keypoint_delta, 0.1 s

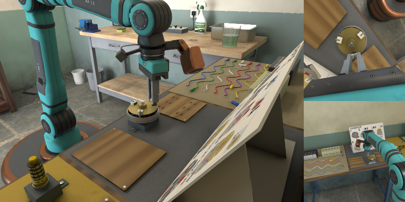R -3 287 594, 0 100 0, -37 0 93, 15. Camera 371, -1 45 89, 100 3 0

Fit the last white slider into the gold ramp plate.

R500502500498501506503501495
